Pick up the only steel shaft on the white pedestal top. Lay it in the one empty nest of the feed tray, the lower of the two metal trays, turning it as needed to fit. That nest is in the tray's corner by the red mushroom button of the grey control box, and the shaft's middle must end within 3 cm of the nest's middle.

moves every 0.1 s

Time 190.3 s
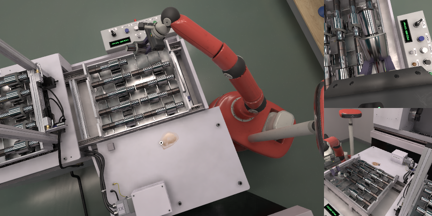C577 R477724376448584485469497595030e580707346

hold
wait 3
R504493500
hold
hold
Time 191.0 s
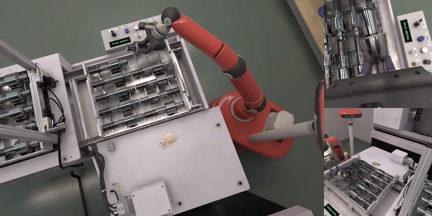C577 R477724376447584485469497595030e580707346

hold
R503497500500501500500
R504501500501501499500
R505506500501500496500
R506508500502500495500
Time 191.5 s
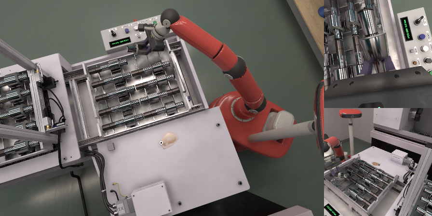C577 R478727376451586487469497595030e579707345

R506510501502501494500
R507510500502501494500
R506509501502501495500
R506508501502500495500
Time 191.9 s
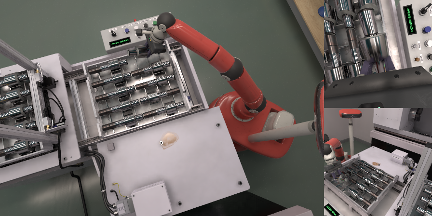C577 R479733376458590490470496595030e577708344

R505506500502500495500
R504505500501500496500
R503505500501500497500
R504504501501500497500
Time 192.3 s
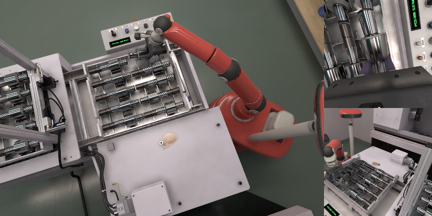C577 R480738376466594493470496595030e575710344

R503502500
R503501500500500500500
R502501501500500501500
R502501501
